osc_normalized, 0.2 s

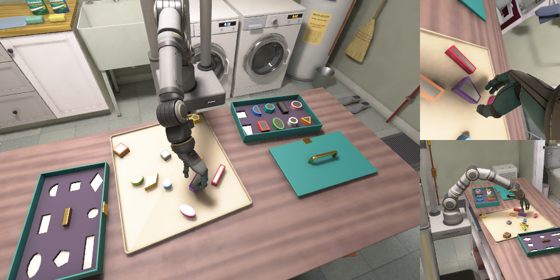R 594 -85 922, 5 -25 -97, 83 55 -10, 35, tips 13 16 104, 20 63 105, 5 63 105. Base. Camera 905 -142 1478, -61 21 -76, 31 95 2

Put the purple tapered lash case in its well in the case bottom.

[-0.002, -0.002, -0.003, 0.000, 0.000, 0.000, 0.13, 0.000, 0.000, 0.000, 0.000, 0.000, 0.000, 0.000, 0.000, 0.000, 0.000, 0.000, 0.000]
